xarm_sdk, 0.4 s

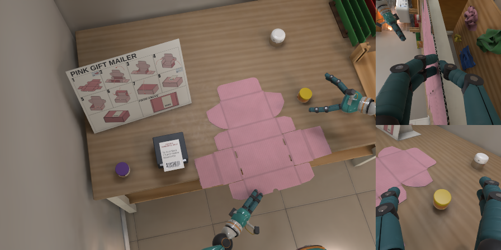R 662 -371 928, 73 53 -44, 64 -75 16, 126, tips 0 -75 146, 12 74 147, -12 74 147. L 402 -5 803, 50 -83 -24, -12 21 -97, 0, tips 0 6 145, 12 -9 146, -12 -8 146. Base. Camera 308 310 2146, 32 -12 -94, -35 -94 0
right.set_servo_cartesian([661.7, -371.0, 927.5, 160.0, -62.4, 58.6])
right.set_gripper_position(850)
right.move_thumb(0.0, -74.9, 146.0)
right.move_index(11.5, 74.5, 146.9)
right.move_middle(-11.5, 74.5, 146.9)
left.set_servo_cartesian([402.1, -4.6, 803.4, -104.2, 0.5, -149.1])
left.set_gripper_position(0)
left.move_thumb(0.0, 5.9, 145.2)
left.move_index(11.5, -8.9, 145.9)
left.move_middle(-11.5, -8.4, 145.6)
base.move(0.0, 0.0, 0.0)

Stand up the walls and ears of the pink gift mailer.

right.set_servo_cartesian([661.2, -370.6, 928.0, 160.0, -62.4, 58.6])
right.move_thumb(0.0, -74.4, 146.1)
right.move_index(11.5, 74.4, 147.0)
right.move_middle(-11.5, 74.4, 147.0)
left.set_servo_cartesian([397.1, -3.8, 803.4, -104.3, 0.5, -149.2])
left.move_thumb(0.0, -17.3, 131.1)
left.move_index(11.5, 7.4, 137.6)
left.move_middle(-11.5, 7.4, 137.7)
